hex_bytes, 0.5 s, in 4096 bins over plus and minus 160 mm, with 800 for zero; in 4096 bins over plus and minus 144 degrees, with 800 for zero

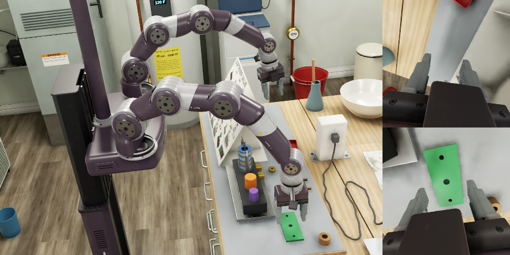R 220 1072 1100, 1 100 1, 100 -1 7, 68. L 247 929 1657, 12 99 1, -96 12 -24, 51. Base. Camera 1131, -5 54 84, 100 9 0

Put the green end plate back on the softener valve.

8047F697980080080046F800800800800800800754800800800
